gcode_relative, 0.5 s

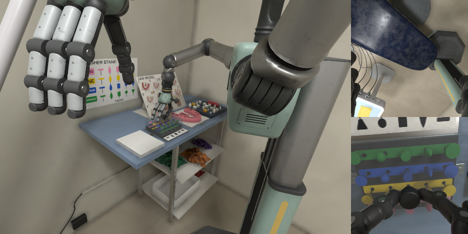R 455 -308 92, 1 5 -100, 44 90 5, 20, tips 0 -20 144, 23 78 145, 0 18 146, -23 78 145. L 319 460 457, 0 0 -100, 0 -100 0, 126, tips 0 76 145, 23 -74 147, 0 -74 147, -23 -74 147. Base. Camera 164 676 520, 21 -90 -39, -97 -25 7

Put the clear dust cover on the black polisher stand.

T1 G91 G1 X0.5 Y-0.7 Z-1.0 A0.0 B0.0 C0.0 S37.7
T1 M100 (thumb) 0.0 -14.3 2.2
T1 M100 (index) 0.0 12.4 -6.2
T1 M100 (middle) 0.0 17.6 2.6
T1 M100 (ring) 0.0 12.4 -6.2
